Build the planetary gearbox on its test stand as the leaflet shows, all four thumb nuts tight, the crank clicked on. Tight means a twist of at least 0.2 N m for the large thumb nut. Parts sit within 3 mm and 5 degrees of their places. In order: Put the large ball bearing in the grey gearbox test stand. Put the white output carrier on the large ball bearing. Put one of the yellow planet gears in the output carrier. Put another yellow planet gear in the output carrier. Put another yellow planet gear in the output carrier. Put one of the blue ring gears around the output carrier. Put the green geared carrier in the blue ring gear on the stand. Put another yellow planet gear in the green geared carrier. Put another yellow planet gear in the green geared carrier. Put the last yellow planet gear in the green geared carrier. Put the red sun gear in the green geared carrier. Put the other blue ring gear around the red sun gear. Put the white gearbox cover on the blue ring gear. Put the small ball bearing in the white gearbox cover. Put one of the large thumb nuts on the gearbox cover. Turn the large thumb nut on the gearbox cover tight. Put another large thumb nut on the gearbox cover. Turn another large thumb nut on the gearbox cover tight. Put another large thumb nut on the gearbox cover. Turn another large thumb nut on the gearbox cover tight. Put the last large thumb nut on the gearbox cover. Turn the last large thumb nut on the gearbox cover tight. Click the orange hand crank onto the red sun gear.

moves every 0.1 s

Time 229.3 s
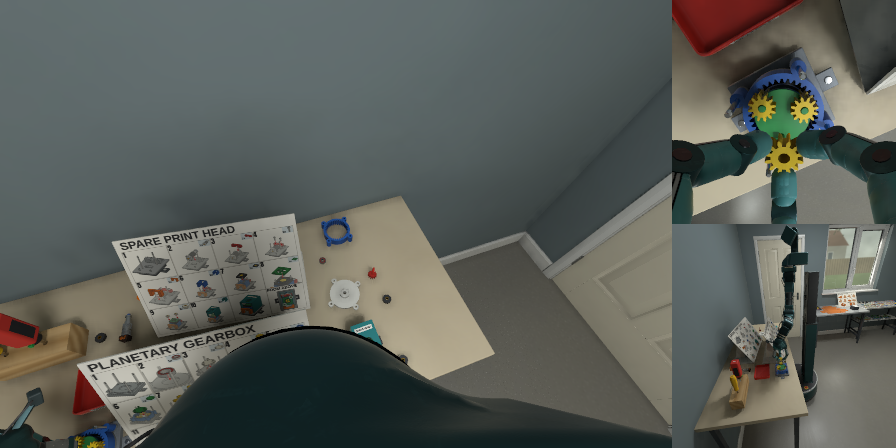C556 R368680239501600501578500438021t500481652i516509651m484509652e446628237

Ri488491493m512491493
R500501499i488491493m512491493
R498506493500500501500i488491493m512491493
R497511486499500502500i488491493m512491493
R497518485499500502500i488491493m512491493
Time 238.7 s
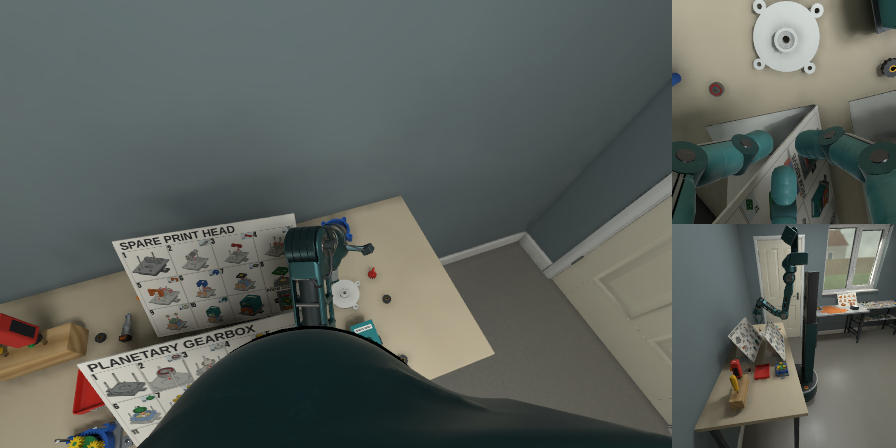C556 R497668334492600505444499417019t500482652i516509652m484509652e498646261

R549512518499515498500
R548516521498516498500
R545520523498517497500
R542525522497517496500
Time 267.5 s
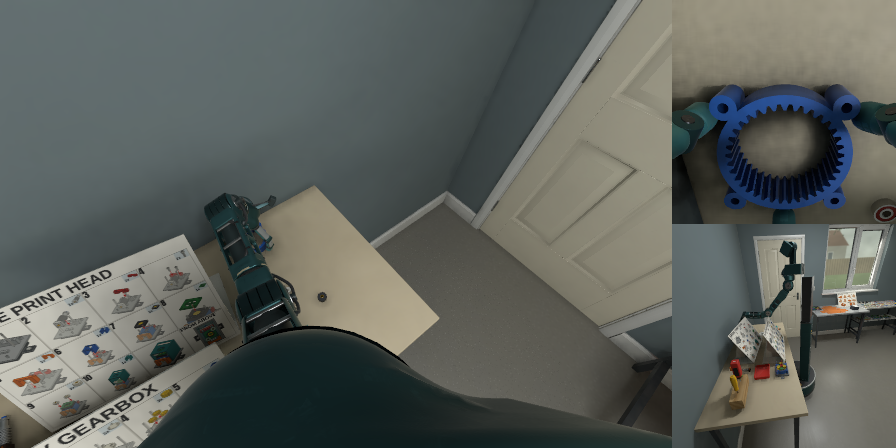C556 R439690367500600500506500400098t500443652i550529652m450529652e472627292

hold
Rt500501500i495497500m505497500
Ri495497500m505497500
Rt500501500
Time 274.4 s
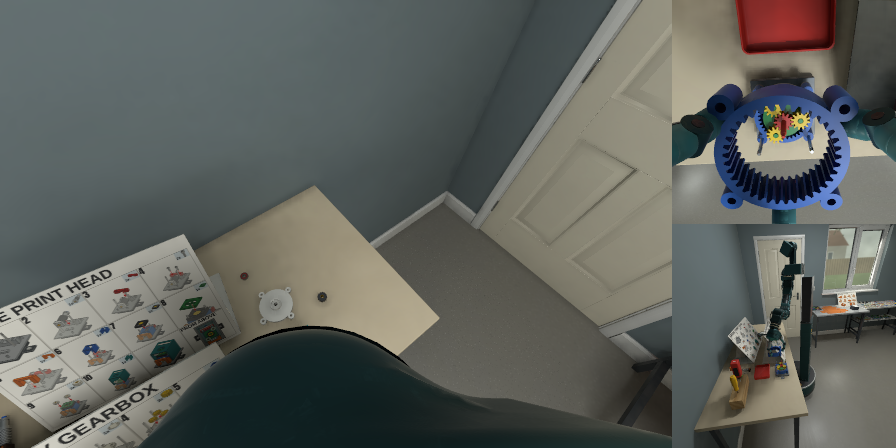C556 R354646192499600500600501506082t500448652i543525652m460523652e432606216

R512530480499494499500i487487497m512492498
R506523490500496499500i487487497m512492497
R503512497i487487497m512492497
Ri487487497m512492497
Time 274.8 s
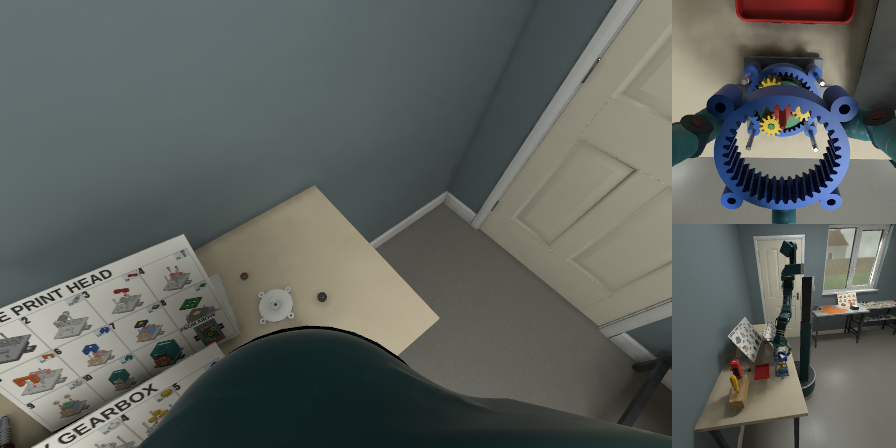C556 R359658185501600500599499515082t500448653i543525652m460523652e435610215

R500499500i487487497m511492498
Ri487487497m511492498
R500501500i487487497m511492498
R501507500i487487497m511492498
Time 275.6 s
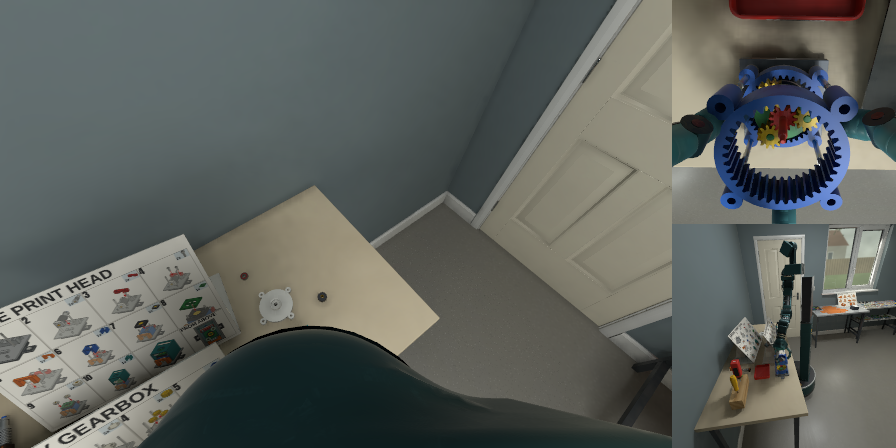C556 R359665184500600500599500514082t500448653i543525652m460523652e437611215

R500513500i487487497m511492498
R500507500i487487497m511492498
R500502500i487487497m511492498
Ri487487497m511492498
Ri487487497m511492498
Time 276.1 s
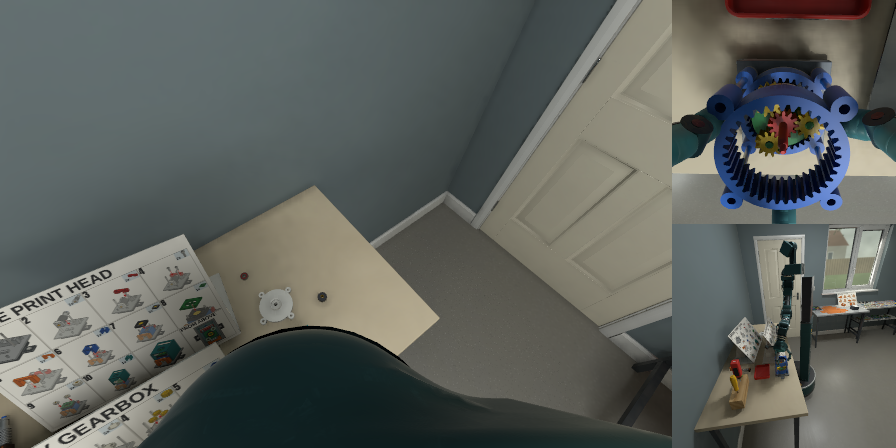C556 R359668184499600500599500514082t500448653i543525652m460523652e437611215

Ri487487497m511492498
R500501501i487487497m511492498
R500502501i487487497m511492498
R500502500i487487497m511492498
R500502500i487487497m511492498
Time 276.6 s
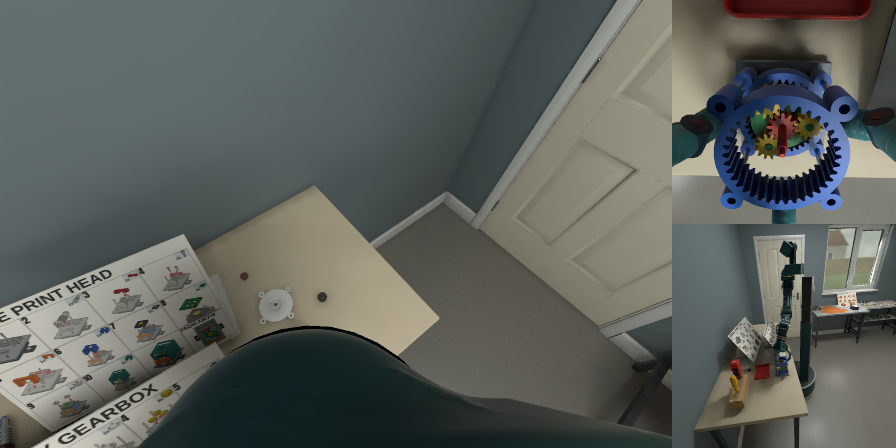C556 R359669184500600500599500514082t500448653i543525652m460523652e437611215

R500502500i487487497m511492498
R500503500i488487497m510492498
Ri488487497m510492498
Ri488487497m510492498
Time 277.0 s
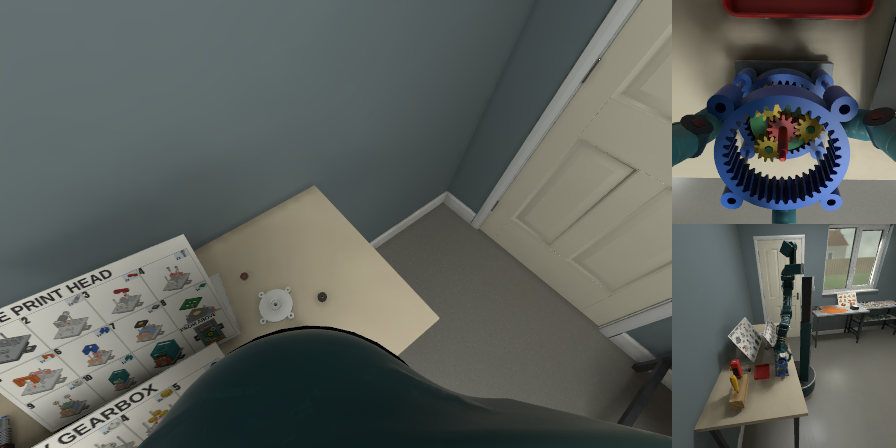C556 R359670184500600500599500514082t500448652i543525652m460523652e437611215

Rt500513498i488486497m510492498
Ri487486497m510492498
R501500500i487486497m510492498
R501506500t500512499i488487497m510492498
R500512500i488487497m510492498
R500511500i488486497m510492498
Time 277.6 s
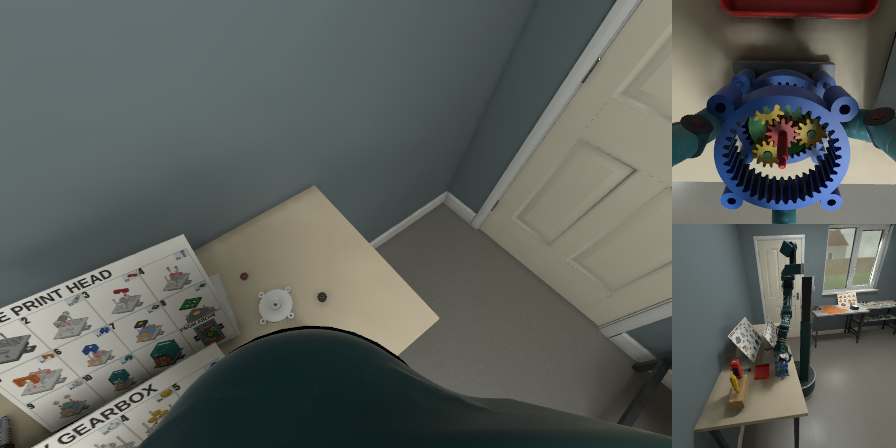C556 R359672184499600500599501514082t500448652i543525652m460523652e436611215

R500509500i487486497m510492498
R500505500i488486497m510492498
R500505500i488486497m510492498
R500507500i488486497m510492498
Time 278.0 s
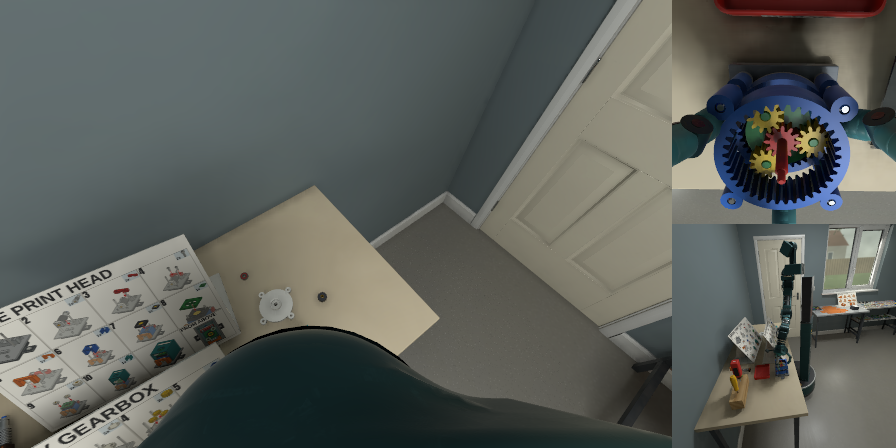C556 R359675184500600500599500514082t500448652i543525652m460523652e436611215

R500509500i488486497m510492498
R500509500i488486497m510492498
R500506500i488486497m510492498
R500503500i488486497m510492498
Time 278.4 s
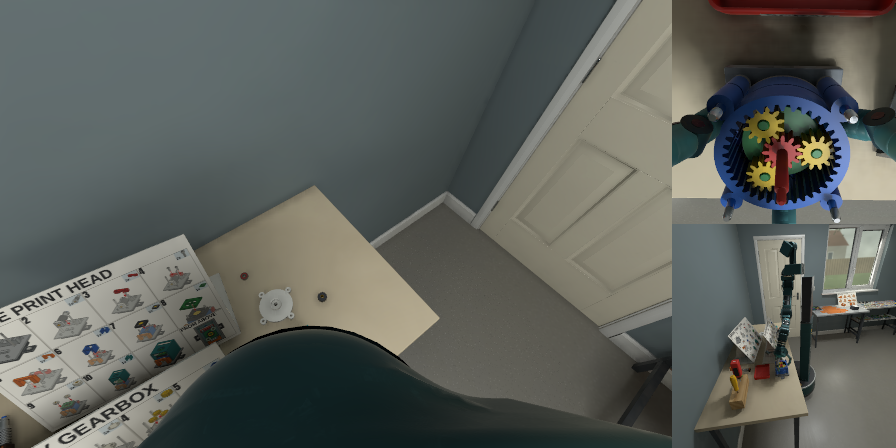C556 R359678184500600500599500514082t500448652i543525652m460523652e436610215

Ri488486497m510492498
Ri488486497m510492498
Ri488486497m510492498
Rt500509499i490490498m507494499
Rt500503500i497496500m502498500
Rt500499500i501500500m499500500
Rt500499500i501501500m499501500
Rt500498500i501501500m498501500
Rt500498500i502501500m498501500
Rt500494500i505503500m494503500
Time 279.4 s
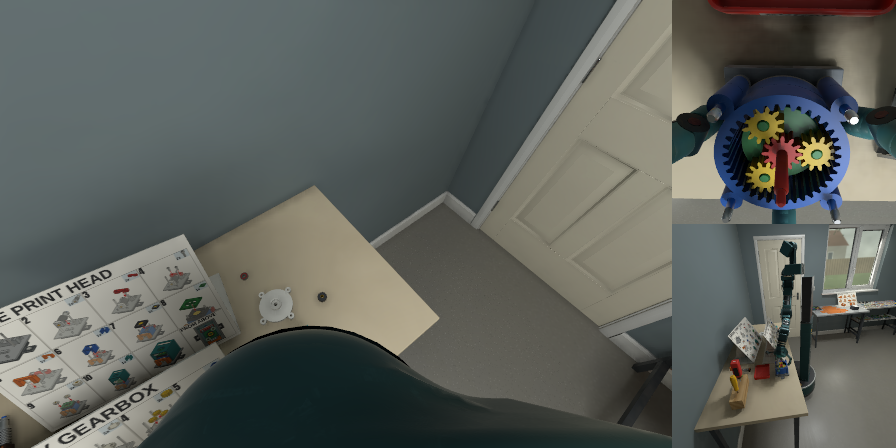C556 R359679184500600500599500514087t500445653i545526652m457525652e436610215

Rt500494500i507504500m491505500
Rt500497500i505503500
hold
R500499500
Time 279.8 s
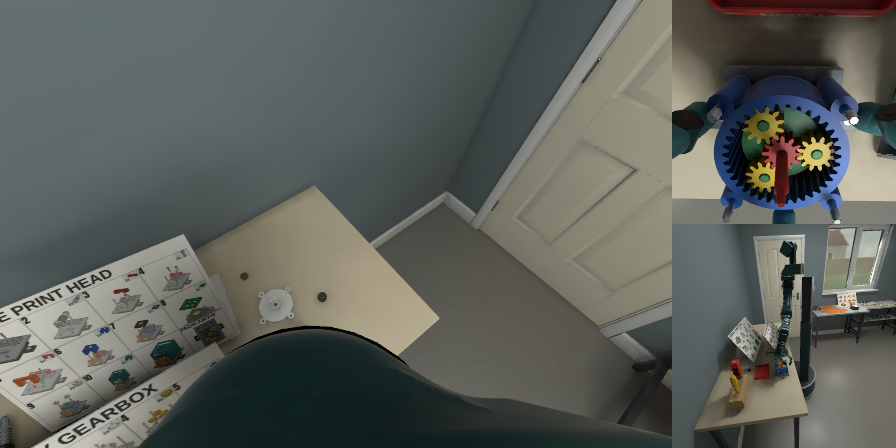C556 R359679184499600500599500514101t500441653i551529652m449529652e436610215

R500493500
R500486500
R500480500
R501475500
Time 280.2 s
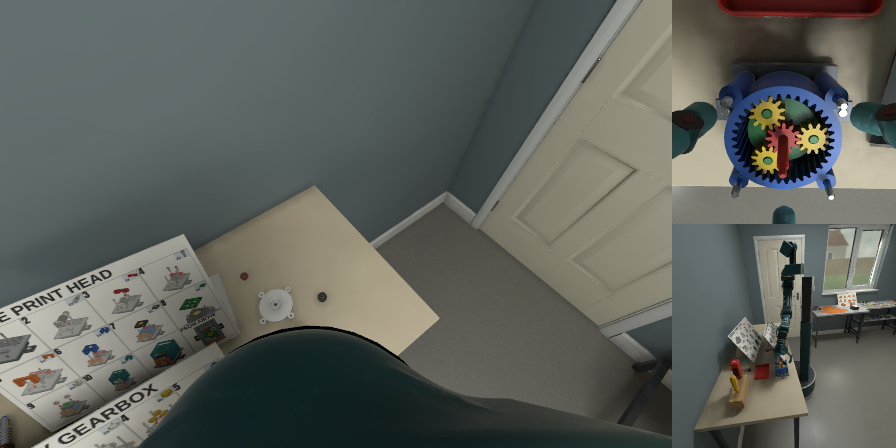C556 R359674184499600500599501514102t500441653i551529652m449530652e437611215

R501470500
R500469500
R500480500
R500492500
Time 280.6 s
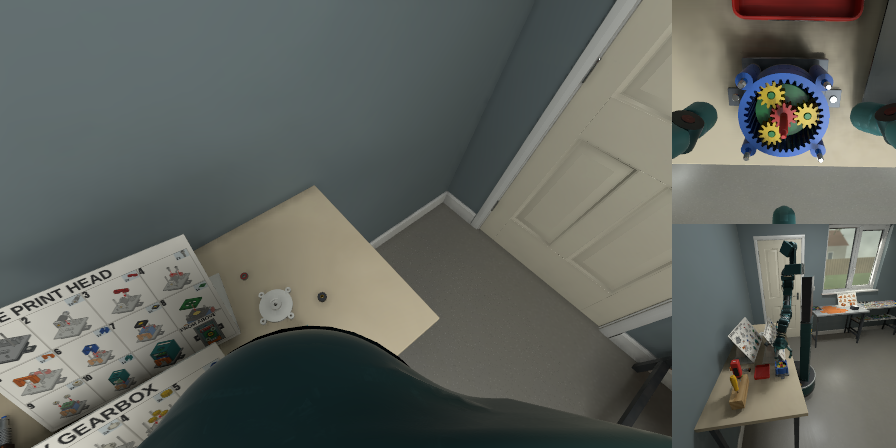C556 R359662184499600500599501514102t500441653i551529652m449530652e436611215

hold
hold
hold
Rt500496501i504502501m497502501
Rt500488502i511506502m490506502
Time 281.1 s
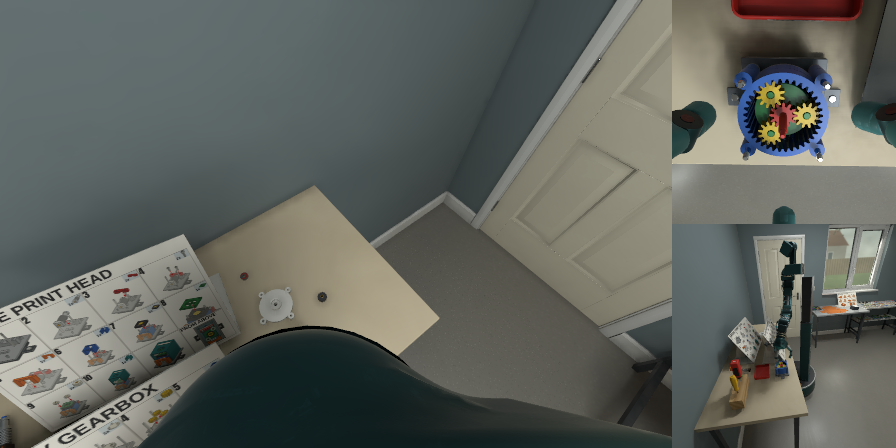C556 R359662184500600500599500514106t500438653i553531653m447531653e436611215

Rt500481501i517510501m483510501
Rt500483499i517510499m482510499
Rt500487498
Rt500491499i506503499
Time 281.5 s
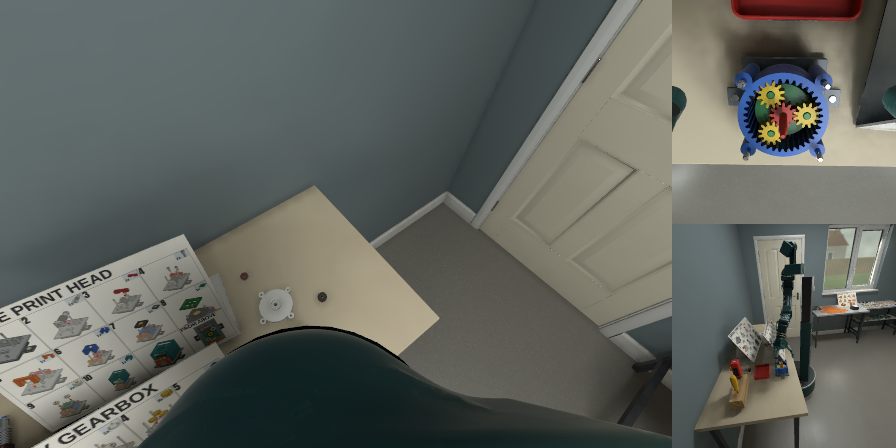C556 R359662184500600500599500514148t500418653i571541653m428541653e436611215

Rt500496499
hold
R500500501t500507500i498499500m503499500
R498497502498501499500t500512500i493496500m507496500
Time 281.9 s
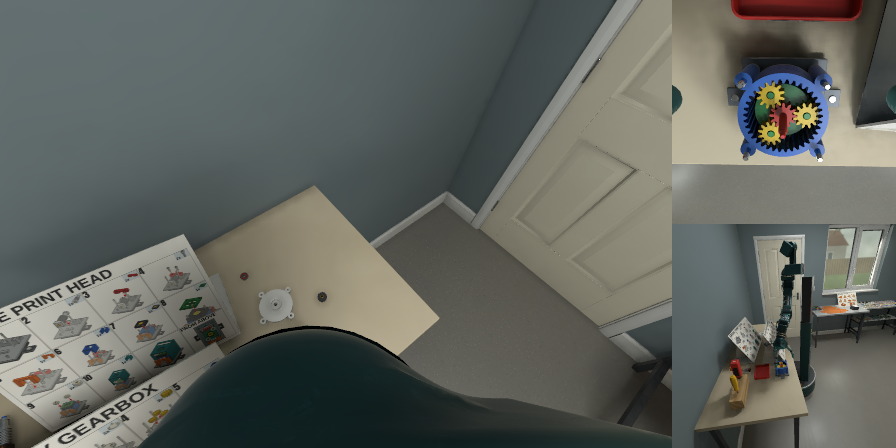C556 R359662184500600500599500514147t500419653i572541653m429541653e436611215

R497494502497503499500t500513500i490494500m510494500
R495492503497505499500t500509500i491495500m510494500
R495491503496506498500t500506500i491495500m510494500
R493486505494508497500t500505500i491495500m510494500
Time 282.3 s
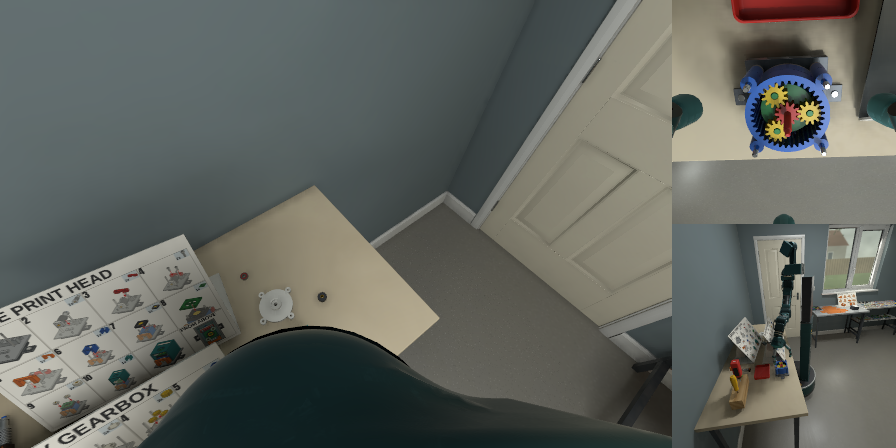C556 R357659185502600494600498507120t500431653i560535653m442534653e434609216

R491483508491511496500t500504500i491495500m510494500
R489479510489513496500t500505500i491495500m510494500
R489478512489514495500t500507500i491495500m510494500
R489477512489514495500t500508500i491495500m510494500
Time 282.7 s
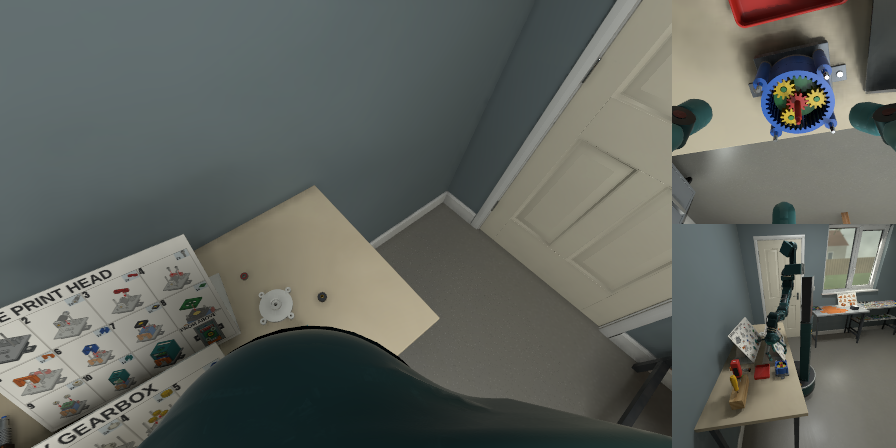C556 R353651189505598480599493491101t500437653i550529653m452528653e429604220

R490479512489514495500t500508500i490495500m510494499
R490479512489514495500t500508500i490494499m510494494
R490478512488514495500t500508500i490494495m510494489
R490478513488514495500t500508499i490494489m511494485
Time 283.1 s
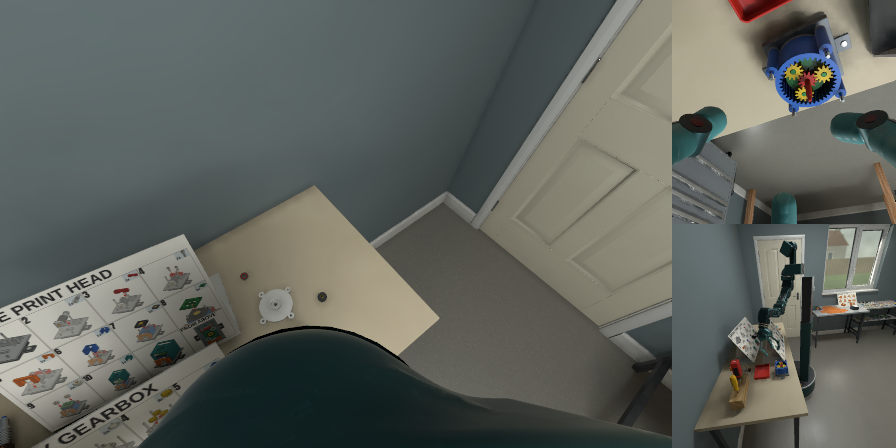C556 R348641194506592461594481471071t500449653i537521650m467519645e425598226

R491480514489514495500t500510497i490494485m508495489
R492481515489514494500t500512492i492495488m503498494
R493481516489513494500t500511490i496498494m502499499
R494482517489513494500t500512487i498499498
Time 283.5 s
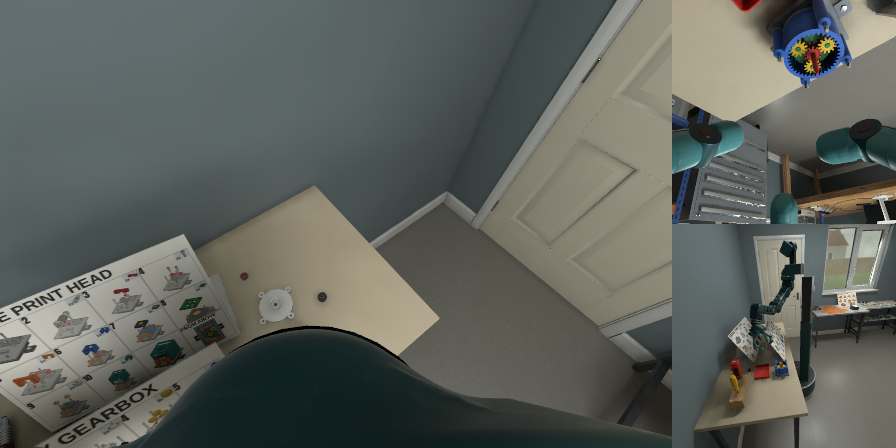C556 R345633200504584446584468457050t500463644i527516637m473516637e421593232

R495484518489514494500t500508497i497498499m504498499
R495484519488514494500t500498501i499499500m501500500
R496483520488513494500t500499499
R496483521489513494500t500502495
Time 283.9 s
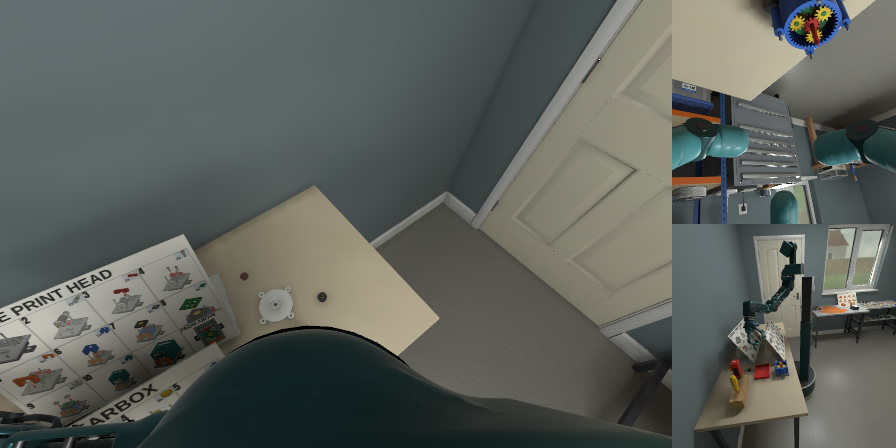C556 R343625207499573432571452448046t500466640i526515637m475515637e420592240

R497484522489513494500t500502498i498499499m502499499
R499486524488513493500t500504499i494497497m505497497
R500487527488513493500t500500499i499500500m500500499
R502488529488512493500t500501498i502501501m498501501
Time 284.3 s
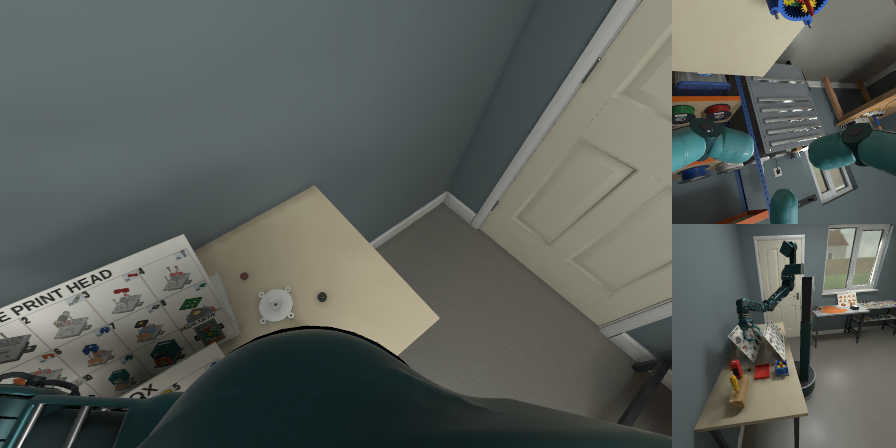C556 R342620216492563422557439445039t500469638i523513635m477513635e419592248

R504490531487512493500m496502502
R506492532487512493500
R507492533487511493500
R507491534487511493500
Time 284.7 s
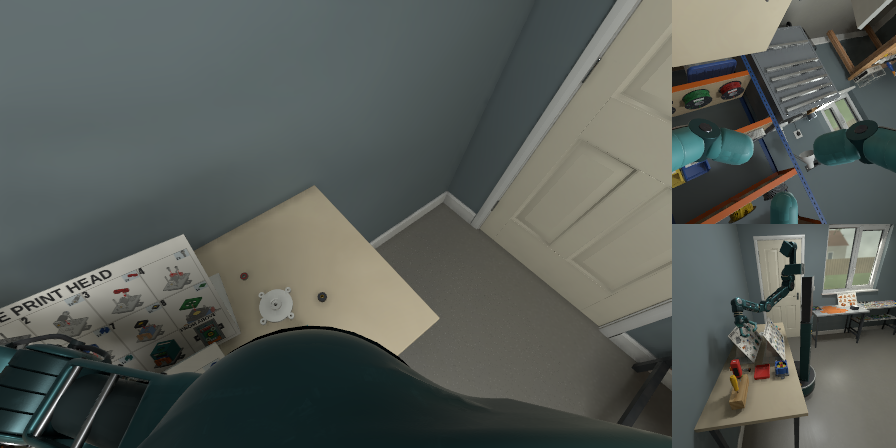C556 R344615231482547413539422450044t500469637i526515636m474515637e422595258

R508492535487511493500
R509494535487512493500
R510494535487512493500
R512495536487511493500
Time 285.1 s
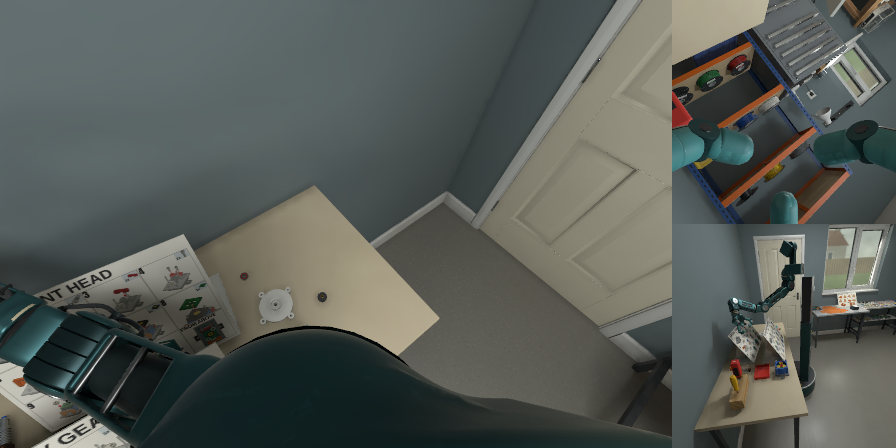C556 R347612245471532410522411461044t500469637i526515636m474515637e426598269

R513495536487511494500
R513495536487511494500
R513496536486511494500
R513496537486511494500
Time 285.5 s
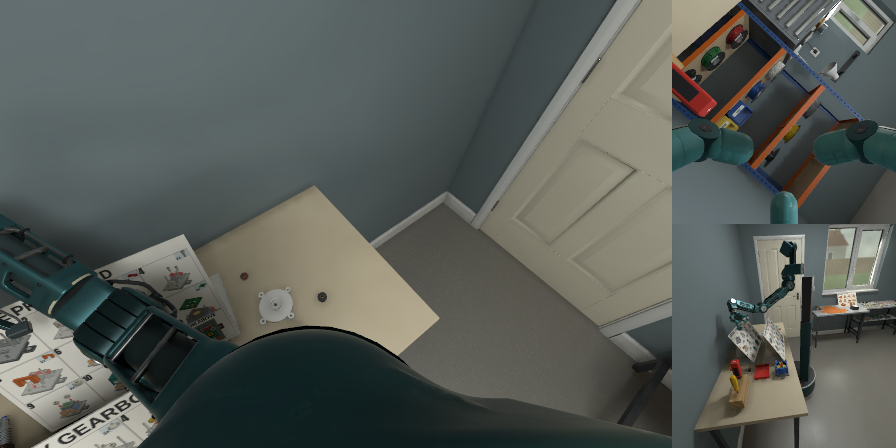C556 R352609261458518411508403476044t500469637i526515636m474515637e432602278

R514496536486511494500
R515495536487511494500
R516496535487511494500
R517496535486511494500
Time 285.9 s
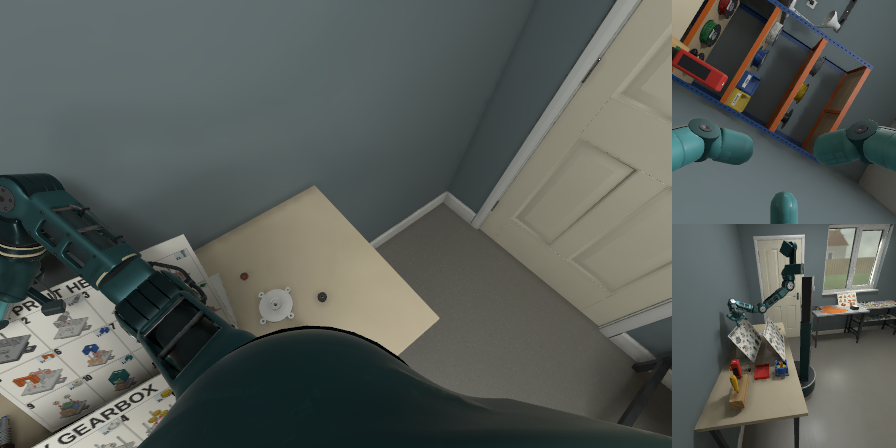C556 R357608274446507416498400493044t500469637i526515636m474515637e439606286

R517496534486511494500
R518496533486511494500
R519495533486511494500
R519495532486511494500
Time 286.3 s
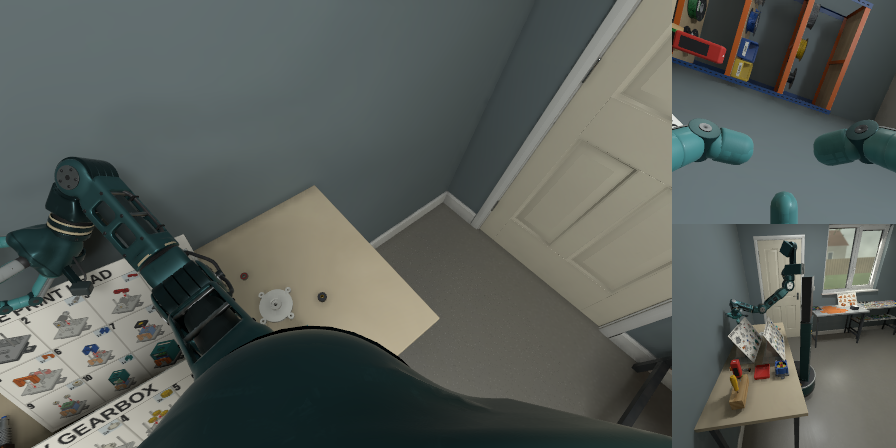C556 R364605289433497426489402514044t500469637i526515636m474515637e447610292

R520496531486511494500
R520497530486511495500
R518498528487511495500
R511499517492507497500
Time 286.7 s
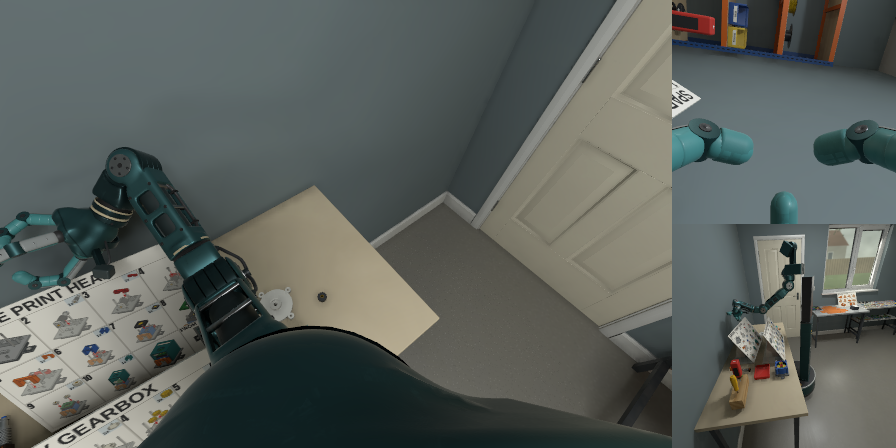C556 R372604303420489441485408537044t500469637i526515636m474515637e455614296

R504500506
hold
hold
hold
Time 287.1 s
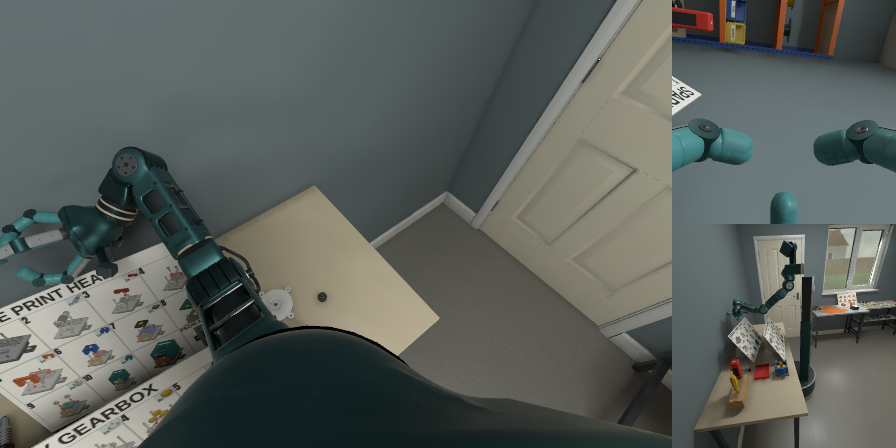C556 R372604304420488441485409538044t500469637i526515636m474515637e457614296

R508499511495505498500
R517500521490510496500
R524501524487513495500
R525501522487513495500
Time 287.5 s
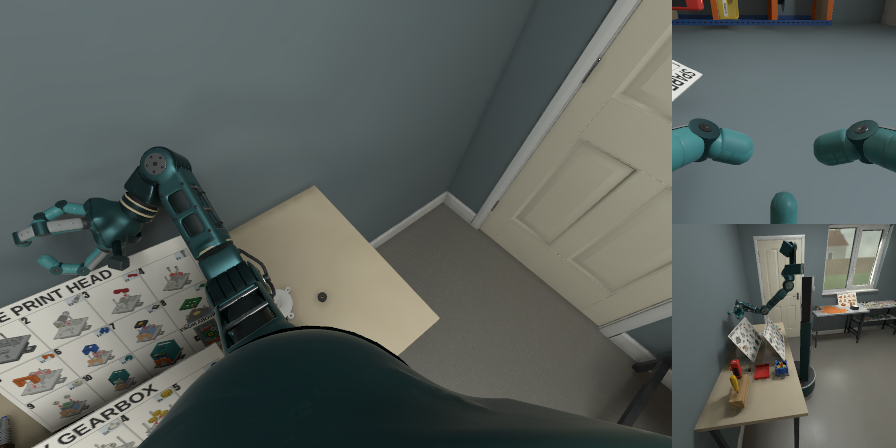C556 R379604312412486455487416552044t500469637i526515636m474515637e462618296

R525502519487513494500
R525504518488512494500
R525504516488512494500
R526504516488512493500
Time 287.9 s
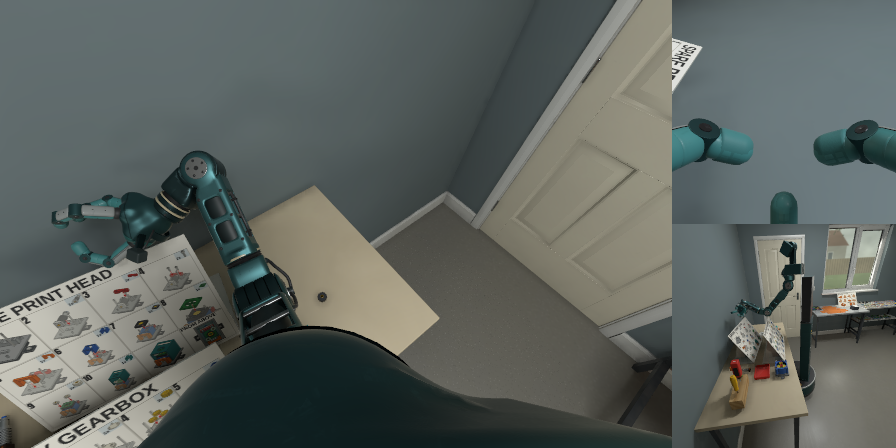C556 R388605319405488472490426566044t500469637i526515636m474515637e471625295

R526505514488512493500
R526505512488512493500
R526506510488513493500
R526506509488513493500
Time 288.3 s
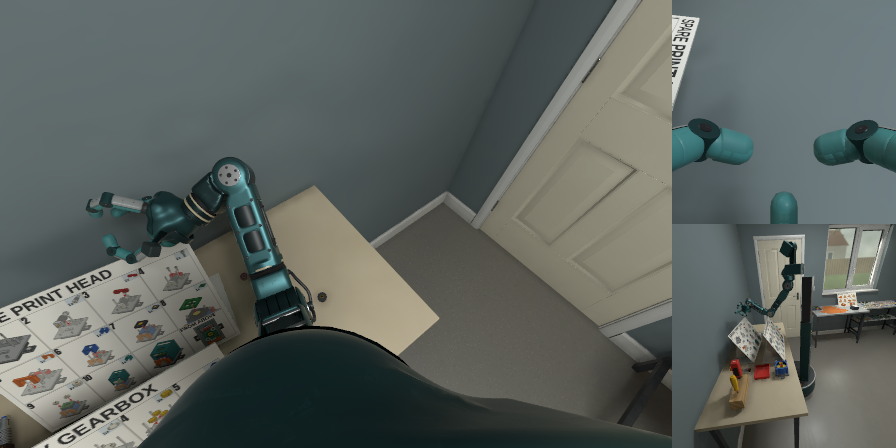C556 R400608326400497494497442581044t500469637i526515636m474515637e479631291

R526508509489512492500
R525509509489512492500
R525509508489513493500
R525509507489513493500
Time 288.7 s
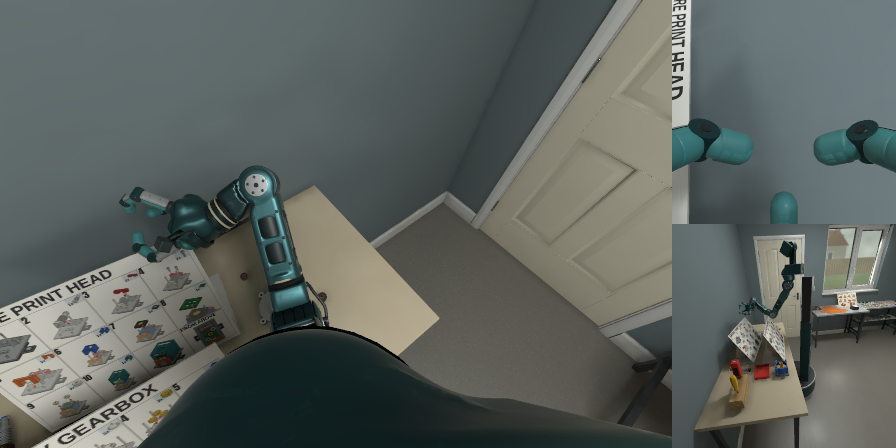C556 R411612330401509512507455589044t500469637i526515636m474515637e486635286

R525509505489512493500
R525510504488512493500
R524512502487513493500
R523513501488512493500
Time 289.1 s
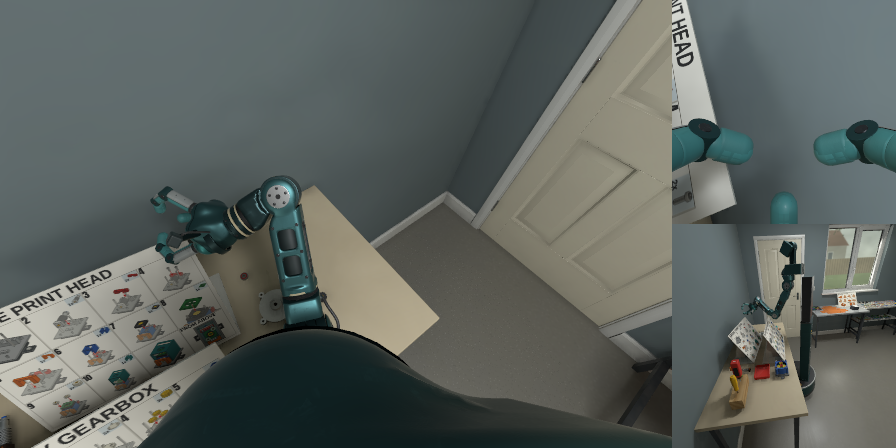C556 R422617332407523527520470593044t500469637i526515636m474515637e491638282

R522514500488512493500
R522516500488512493500
R521517499488513493500
R521518499488513493500
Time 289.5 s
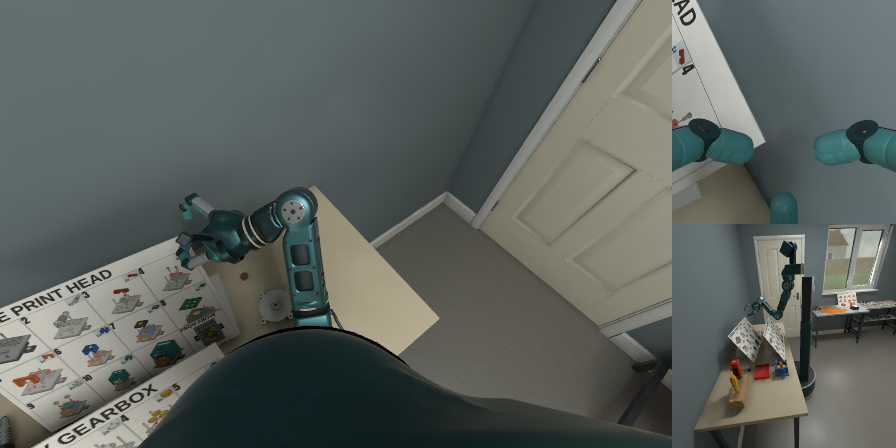C556 R431624332416538538535484592044t500469637i526515636m474515637e494641276

R520518498488512493500
R519519497487512493500
R517520496487512493500
R517520496488512493500
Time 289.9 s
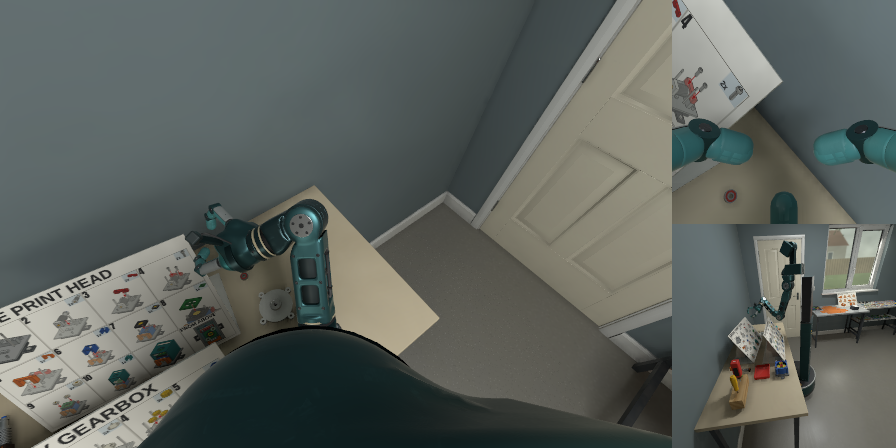C556 R440633331428553544550496587044t500469637i526515636m474515637e496643271

R517520495488512493500
R517520495488512493500
R517521495488513493500
R517521495488513493500
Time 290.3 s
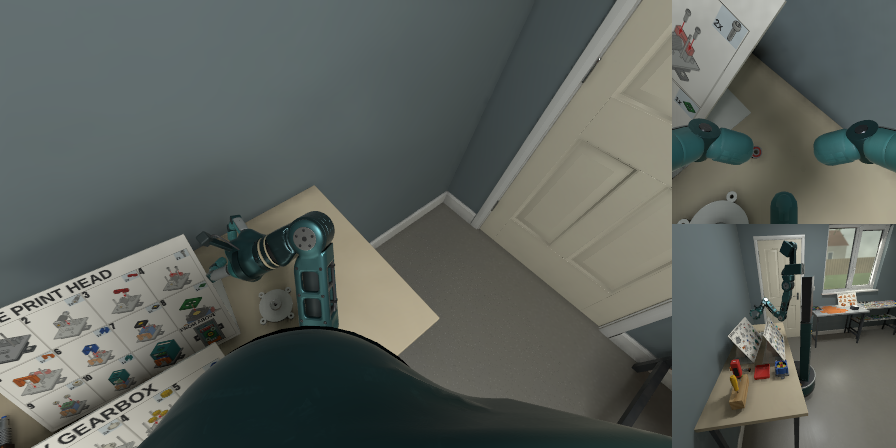C556 R447642329442568545565505576044t500469637i526515636m474515637e497644266

R515521494487512493500
R514521494487511493500
R514522494487511492500
R514523494487512492500
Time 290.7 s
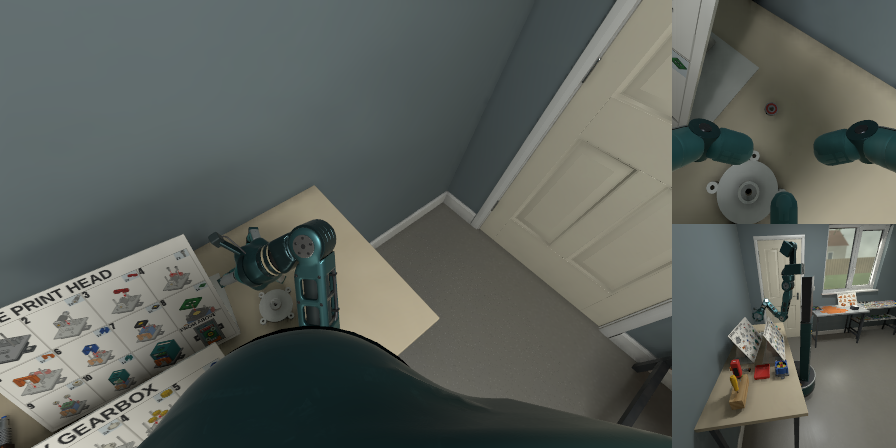C556 R454651326458581540577510563044t500469637i526515636m474515637e498645262

R512523493487512492500
R512522492488511492500
R512520493488511492500
R511520494488512492500
